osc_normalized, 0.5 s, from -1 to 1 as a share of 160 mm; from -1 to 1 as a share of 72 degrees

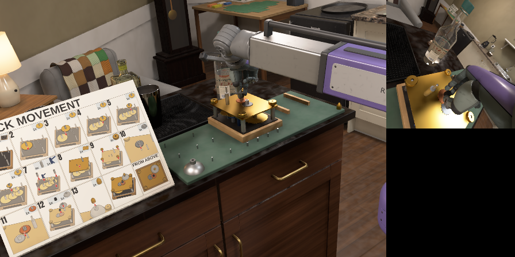R 708 292 122, -1 -1 -100, 81 -59 0, 9, tips 15 36 121, 24 61 122, 7 60 123, -8 29 69, -17 30 62. Base. Camera -412 626 599, 88 -13 -45, -21 -97 -12

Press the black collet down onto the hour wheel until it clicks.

[0.001, 0.000, 0.013, 0.000, 0.000, 0.000, 1.00, 0.001, 0.009, -0.006, -0.005, -0.011, -0.002, -0.004, -0.008, -0.006, -0.003, -0.001, -0.030, 0.002, 0.005, -0.016, 0.000, 0.000, 0.000]
